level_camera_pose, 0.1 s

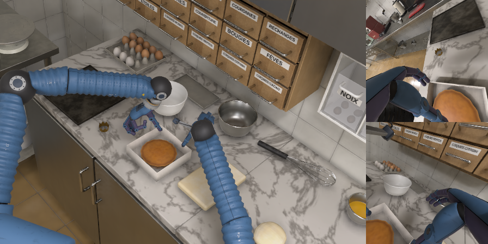R 148 1268 1251, -25 90 35, 49 -19 85, 116, tips 15 -27 139, 23 111 142, 6 111 142, -11 112 137. L -34 1291 1271, 25 97 -1, 97 -25 -2, 90, tips 15 11 144, 23 -93 142, 6 -94 142, -8 -31 71. Camera 1430, 6 70 72, 100 -9 0
R537817563475590535549481585116t500500500i500500500m500500500r500500500 L491823568525597499597475498090t500500500i500500500m500500500r500500500

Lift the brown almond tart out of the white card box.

R536825572478592532547481586116 L496829565524597500597476497090i500501500r500500499
